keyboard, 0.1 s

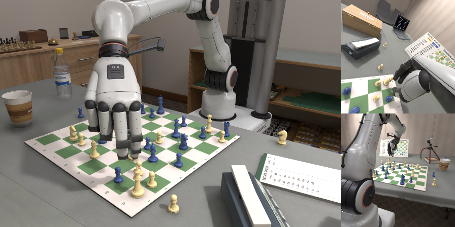R -88 301 537, 0 100 0, 18 0 -98, 22, tips 21 45 177, 34 89 178, 8 89 178, -14 57 94, -30 55 84. Base. Camera 415, 1 38 92, 100 -2 0

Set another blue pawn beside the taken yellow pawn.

> a9 f9 w6 x1
